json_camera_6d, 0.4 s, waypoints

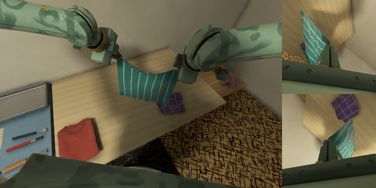R 151 -89 458, 4 2 100, -26 96 0, 2. L -94 -154 505, 31 8 95, 26 -97 0, 2. Base. Head 8 54. Camera 1457, 0 -59 -81
{"right": {"position": [0.151, -0.089, 0.458], "rotation": [0.964, 0.263, -0.046, -0.264, 0.965, -0.004], "gripper": 0.002}, "left": {"position": [-0.094, -0.154, 0.505], "rotation": [-0.914, -0.247, 0.322, 0.260, -0.965, -0.002], "gripper": 0.002}, "base": [0.000, 0.000, 0.000], "head": [0.139, 0.940]}

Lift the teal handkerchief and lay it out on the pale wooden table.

{"right": {"position": [0.053, -0.012, 0.425], "rotation": [0.845, 0.486, -0.222, -0.523, 0.838, -0.155], "gripper": 0.000}, "left": {"position": [-0.166, -0.130, 0.511], "rotation": [-0.794, -0.403, 0.456, 0.517, -0.841, 0.157], "gripper": 0.000}, "base": [0.000, 0.000, 0.000], "head": [0.139, 0.941]}
